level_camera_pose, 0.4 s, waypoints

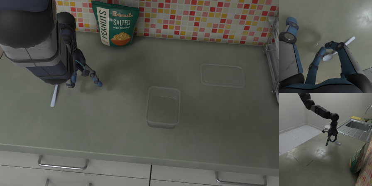R -205 919 891, 0 100 0, -100 0 8, 150, tips 0 -94 143, 8 0 145, 0 92 144, -8 0 145. Base. Camera 965, 2 74 68, 100 -3 0
R449730473500600500400500508150t500500500i500500500m500500500r500500500 B500500500

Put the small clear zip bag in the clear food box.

R456717471500600500400500508150i494500497r507500497
